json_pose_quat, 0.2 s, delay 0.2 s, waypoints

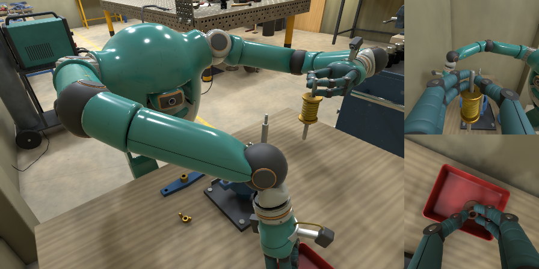R 713 -79 61, 33 6 -94, 42 -90 9, 9, tips 0 -13 145, 12 12 146, -12 13 147. L 532 185 297, -1 -100 -1, -100 1 1, 5, tips 0 12 145, 12 -10 146, -12 -10 147. Base. Camera 822 -314 536, -70 44 -56, 57 82 -6
{"right": {"position": [0.713, -0.079, 0.061], "rotation": [0.007, 0.960, 0.221, 0.172], "gripper": 0.009, "thumb": [0.000, -0.013, 0.145], "index": [0.012, 0.012, 0.146], "middle": [-0.012, 0.013, 0.147]}, "left": {"position": [0.532, 0.185, 0.297], "rotation": [0.502, 0.502, -0.502, 0.495], "gripper": 0.005, "thumb": [0.000, 0.012, 0.145], "index": [0.012, -0.010, 0.146], "middle": [-0.012, -0.010, 0.147]}, "base": [0.000, 0.000, 0.000]}

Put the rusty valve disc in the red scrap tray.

{"right": {"position": [0.713, -0.078, 0.046], "rotation": [0.006, 0.960, 0.221, 0.173], "gripper": 0.000, "thumb": [0.000, -0.011, 0.144], "index": [0.012, 0.011, 0.145], "middle": [-0.012, 0.011, 0.146]}, "left": {"position": [0.531, 0.185, 0.298], "rotation": [0.501, 0.502, -0.501, 0.496], "gripper": 0.000, "thumb": [0.000, 0.002, 0.141], "index": [0.012, -0.002, 0.143], "middle": [-0.012, -0.001, 0.143]}}
